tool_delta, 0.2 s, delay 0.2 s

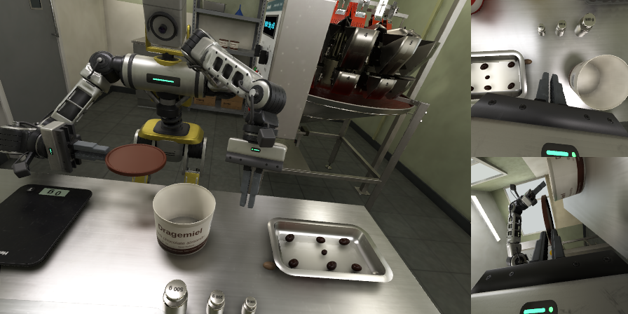R -270 327 507, 100 0 -5, 0 100 0, 9. L 72 318 385, -3 92 -40, -97 7 24, 5. Camera 1355, 7 50 87, 99 -15 0

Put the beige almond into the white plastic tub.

R500500500500500500498 L502493510513503476503
